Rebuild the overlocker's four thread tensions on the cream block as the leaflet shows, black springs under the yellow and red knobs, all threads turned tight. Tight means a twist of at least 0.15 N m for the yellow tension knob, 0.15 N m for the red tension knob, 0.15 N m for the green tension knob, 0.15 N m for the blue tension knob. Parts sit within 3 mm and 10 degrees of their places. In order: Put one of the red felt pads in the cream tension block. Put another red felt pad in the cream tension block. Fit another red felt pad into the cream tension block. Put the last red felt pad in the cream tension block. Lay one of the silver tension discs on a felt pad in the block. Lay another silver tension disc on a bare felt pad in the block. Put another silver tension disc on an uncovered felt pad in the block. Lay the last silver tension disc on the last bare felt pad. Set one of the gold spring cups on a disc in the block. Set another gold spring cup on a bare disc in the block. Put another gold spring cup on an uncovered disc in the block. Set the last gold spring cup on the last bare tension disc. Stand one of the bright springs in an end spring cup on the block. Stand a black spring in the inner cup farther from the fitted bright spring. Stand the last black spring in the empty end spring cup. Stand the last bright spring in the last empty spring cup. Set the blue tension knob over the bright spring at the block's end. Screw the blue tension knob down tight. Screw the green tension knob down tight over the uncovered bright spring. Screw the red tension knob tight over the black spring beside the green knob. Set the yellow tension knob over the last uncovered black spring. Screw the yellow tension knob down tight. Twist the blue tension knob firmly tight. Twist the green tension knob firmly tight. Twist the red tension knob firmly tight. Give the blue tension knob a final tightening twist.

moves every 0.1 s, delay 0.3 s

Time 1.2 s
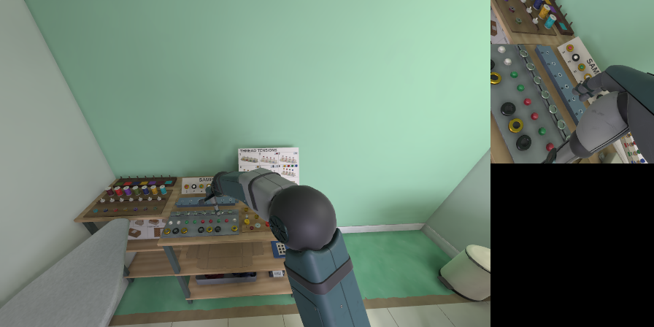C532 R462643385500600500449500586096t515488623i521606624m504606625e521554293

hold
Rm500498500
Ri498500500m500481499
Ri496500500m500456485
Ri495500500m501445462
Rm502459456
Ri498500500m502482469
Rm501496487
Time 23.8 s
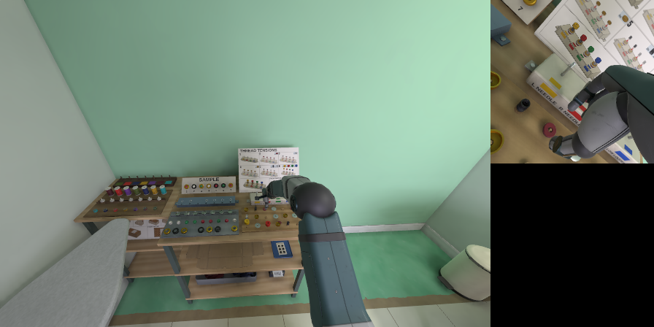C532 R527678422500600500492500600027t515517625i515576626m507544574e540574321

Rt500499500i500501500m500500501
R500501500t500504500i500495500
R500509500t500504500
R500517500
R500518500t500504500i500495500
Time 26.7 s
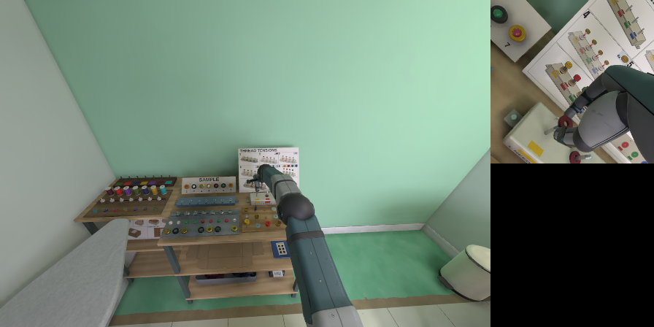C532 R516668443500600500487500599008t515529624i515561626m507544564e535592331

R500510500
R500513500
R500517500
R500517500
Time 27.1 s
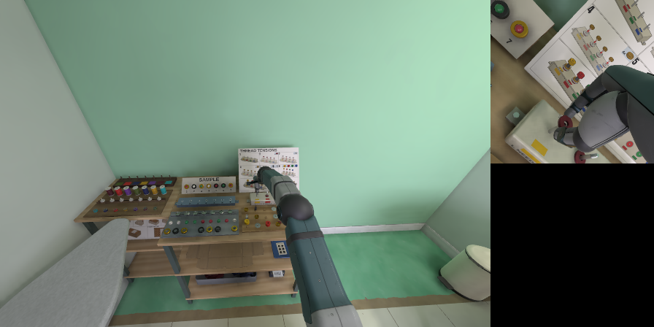C532 R516672443500600500487500599008t515529624i515561626m507544564e535594332

R500513500
hold
R500502500
hold
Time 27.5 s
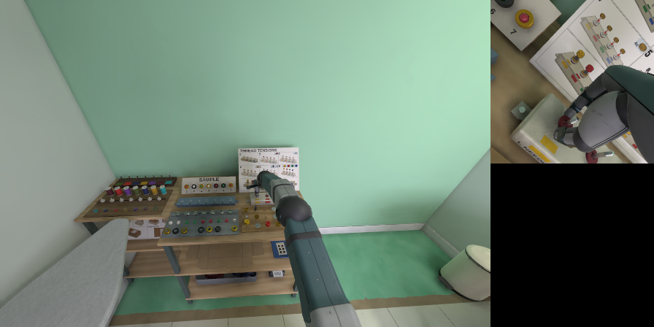C532 R516679443500600500487500599008t515529624i515561626m507544564e535597333

hold
R500499500t501506498i501494498m500501499
R500498500t500502500i500498500m500500499
R500497500t500499500i500501500m500499500
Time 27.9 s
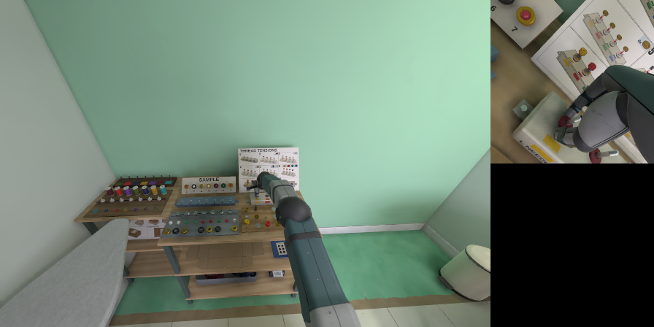C532 R516679444500600500487500599008t515529624i515561626m507544564e535597333

R500497500t500497500i500503500m500499501
R500496500t500495500i500505500
R500493500t500495500i499508500m500500502
R500489500t500499500i499505500m500500506
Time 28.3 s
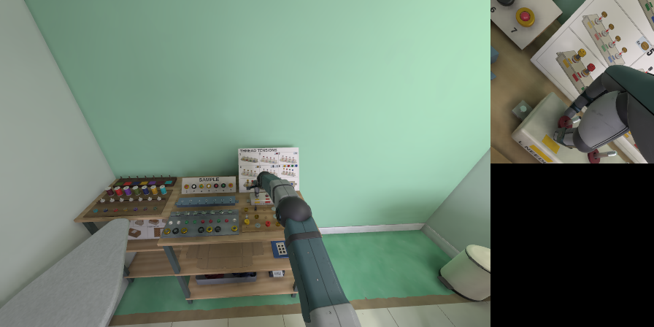C532 R516678443500600500487500599010t515528625i515562626m507544563e535597333

R500487500i500502500
R500491500
Rm500500502
Rm499500502
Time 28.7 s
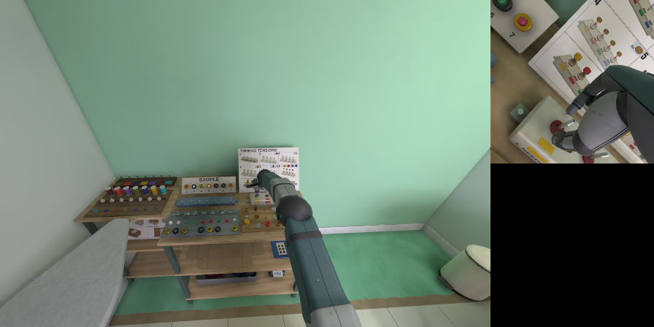C532 R516674444500600500487500599017t515524625i515569626m507544568e535595332

hold
R501498500t500506500i500493500m500500504
R501491500
R501483499i500493500m500500503
R504477494t500505500i501493500
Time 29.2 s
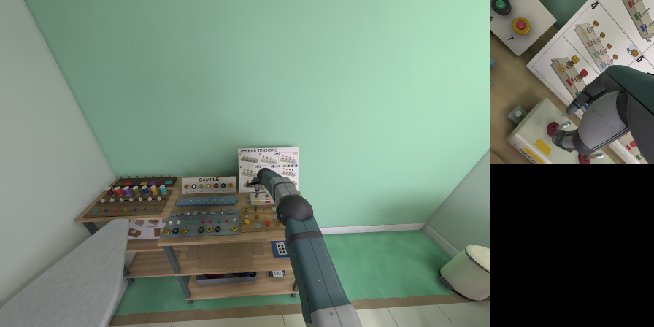C532 R516673443500600500487500599016t515525625i515569626m506544571e535594332

R509475486500501500500t500505500
R516485475500502500500t500505500
R522499466500503500500t500501500i500497499
R525510463499503500500t500504499i500494498m500500499
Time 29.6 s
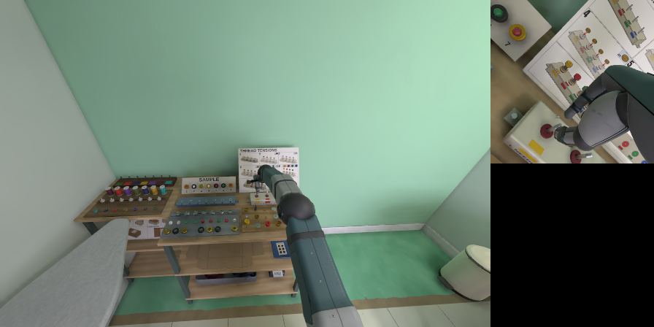C532 R517665442500600500487500599004t515532625i516559626m506543574e536586328

R525515463499504500500t500502500i500499500m500501500
R525518464499504500500i500501500m500501500
R524518463499504500500m500500501
R525517463500504500500
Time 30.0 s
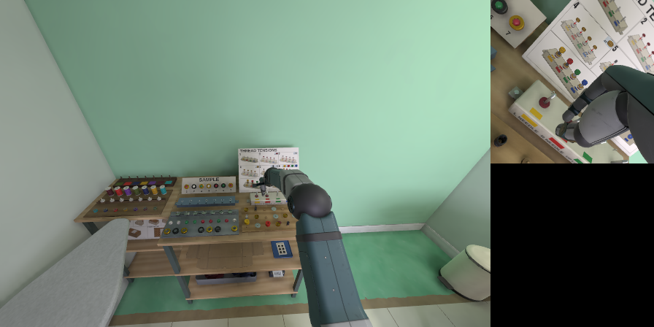C532 R527666427500600501492499600000t515536624i516554625m506543574e540572319

R524517464500504500500
R523516467499504500500
R520514472499503500500m500500499
R515510479499502500500
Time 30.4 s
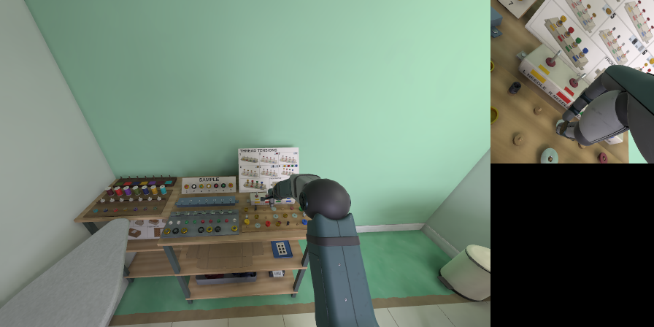C532 R537674411500600501498499600000t515537625i516556625m506544575e544565313

R511507485499502500500
R506504493
R503501498
R501500500
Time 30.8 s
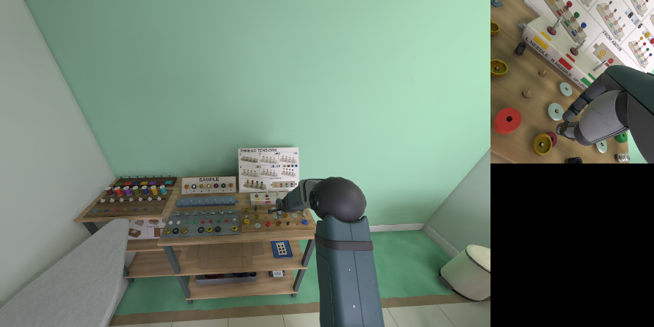C532 R545679400500600500503500600000t515537625i516556625m506544574e547562310

hold
R500500502500501501500
R503500513501506504500
R505500523501511508500
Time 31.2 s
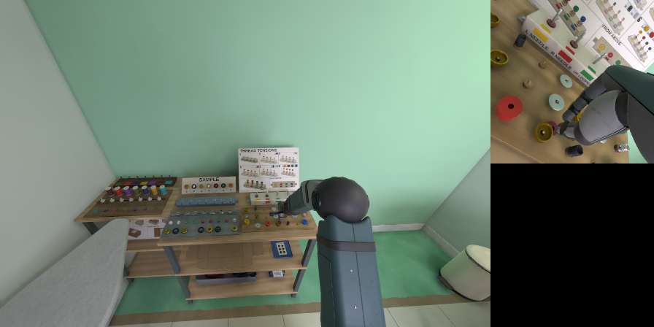C532 R546680399500600500503500600000t515537625i516556625m506544574e547562310

R505504517502514510500
R503507506503514510500
R502510499503514510500
R502511499503513509500
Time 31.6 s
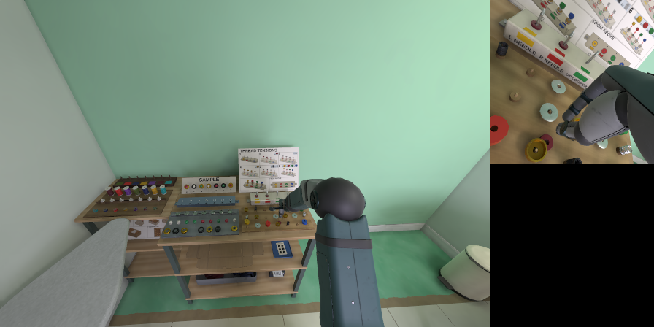C532 R547680405492600501515500599000t515537625i516556625m506544574e548564313

R501511499502508506500
R500510499
R500507500
R501505500
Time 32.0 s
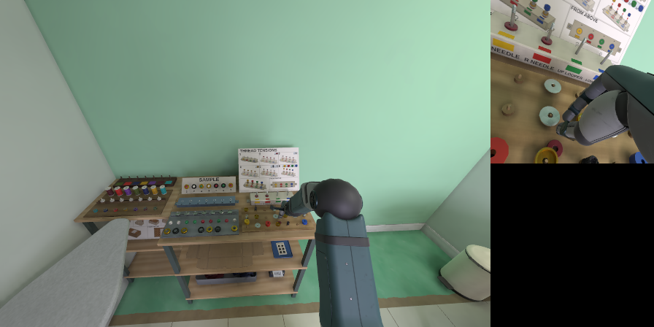C532 R547685405478597509535500594000t515537625i516556625m506544574e549568316

R501503497
R500501495
R501500494
R502500492
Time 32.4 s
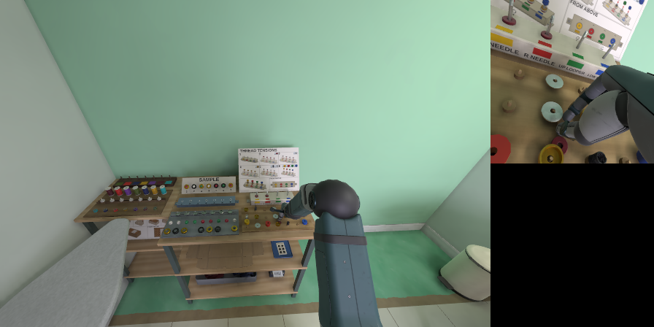C532 R547687405478597509535499594000t515537625i516556625m506544574e549569317

R503500492
R504500492500501500500
R506500493t499495501
R506501494499501500500
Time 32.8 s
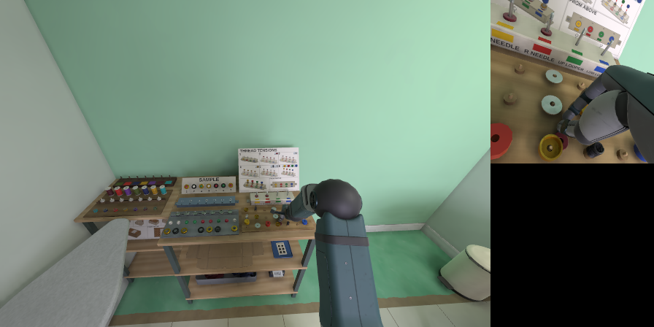C532 R548687403478597509535499594000t516540624i516556625m506544574e549568316

R504501496t499494501
Rt498494501
R500498501t499497501
R500495501t500501500
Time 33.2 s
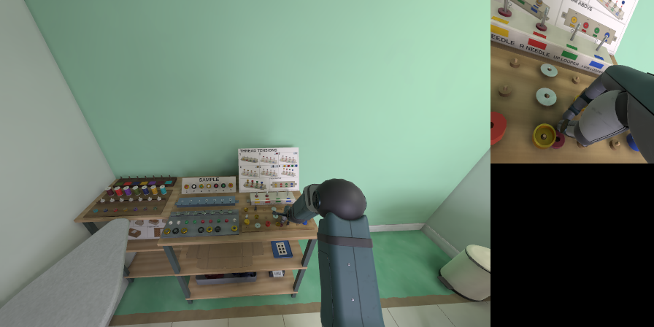C532 R550687400478597509537500593000t516539624i516556625m506544574e550566315

R499489501
R498484500500499500500
R498484497499495496500
R498487494498491493500t500501500
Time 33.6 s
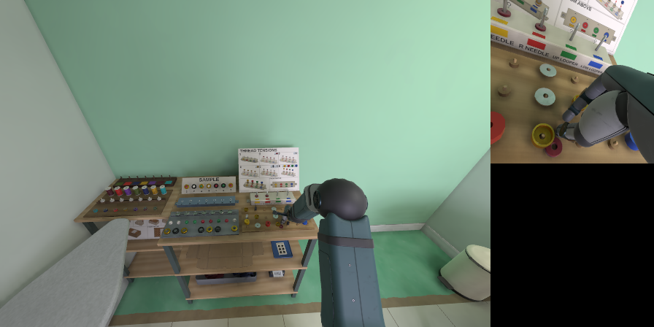C532 R550685400478597509537500593000t515536625i516556625m506544574e550565313

R499493495498493495500
hold
R500500500
hold
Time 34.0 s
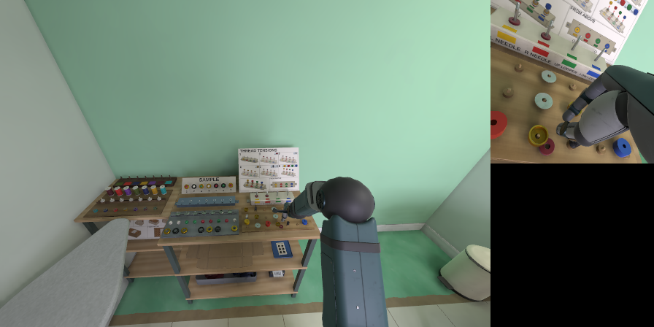C532 R549680398484599506529499596000t515537624i516556625m506544574e549562310

Ri500501500
Rt500495501i499508502
Rt499481503i498524503
Rt500466502i498531502
Rt501465500i499533499
Rt502474497i501521498
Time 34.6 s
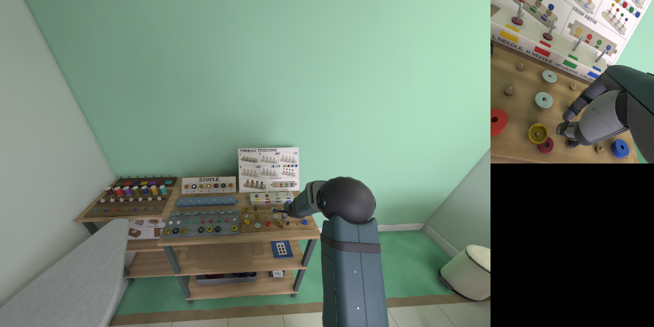C532 R549679398485599505528500596003t515535625i516561626m506544574e549561310

Rt500481496i501514498
Ri501510497
hold
Rt500497499
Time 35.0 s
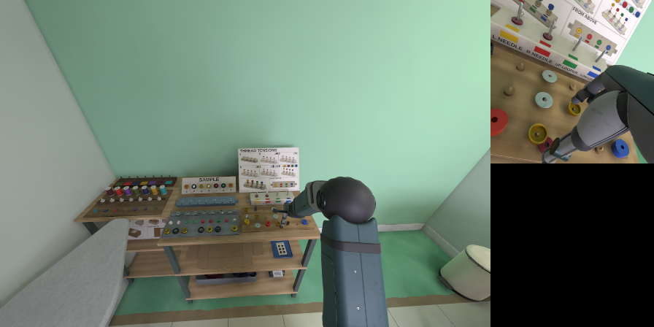C532 R549679398484599505528500596059t516497626i515597626m506544574e549561310

hold
Ri500501500
hold
Rt500504501i500496501
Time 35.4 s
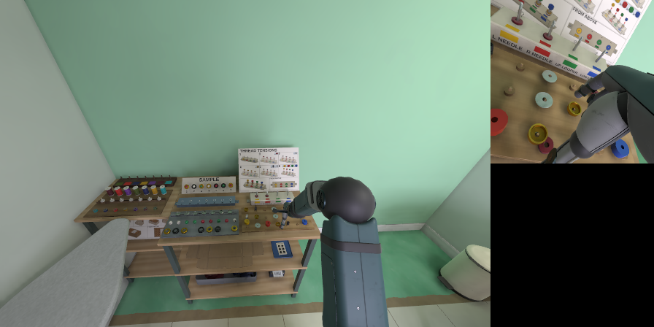C532 R549679398484599505528500596071t515488623i515605624m506544574e549561310

R499500496499498499500t500516501i500488502
R497500491499495497500t500516500i500487502
R495499489499493496500t500513496i500486495
R495499489499493496500t500509490i500489490
R497500492499495497500t501511484i501488483
